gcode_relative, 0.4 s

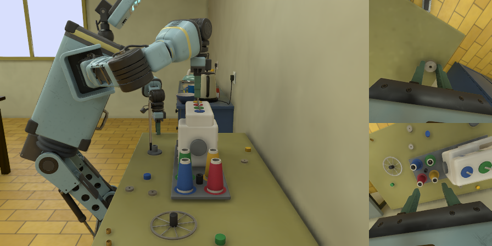R 405 -402 344, 0 0 -100, 29 96 0, 56. L 365 224 15, 0 0 -100, 2 100 0, 28. Base. Camera 106 -1376 517, 24 93 -27, 97 -25 0

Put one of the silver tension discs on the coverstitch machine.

T2 G91 G1 X2.5 Y-6.1 Z26.8 A0.0 B0.0 C-0.8 S0.2
